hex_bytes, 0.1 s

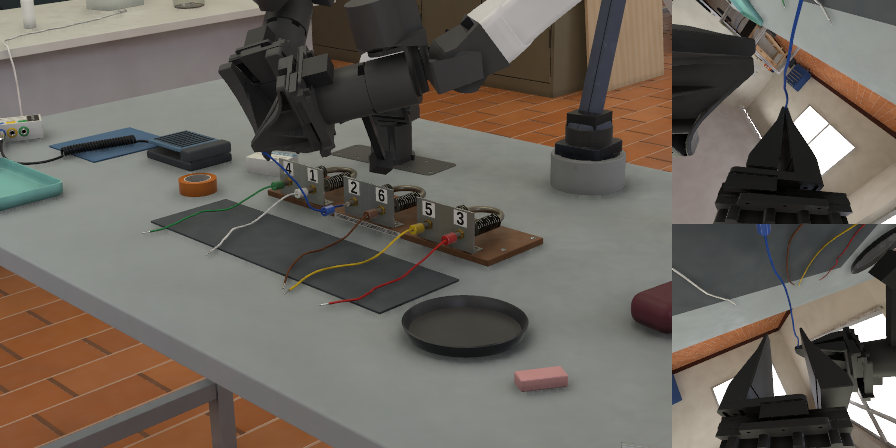R -78 354 1290, -18 61 -77, 86 -29 -43, 40. L -97 331 1222, -95 24 20, -5 49 -87, 1. Camera 1293, -1 33 94, 100 4 0

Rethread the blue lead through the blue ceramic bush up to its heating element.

8417EB81185C8E283A7777FE8827E17D581F737FFF
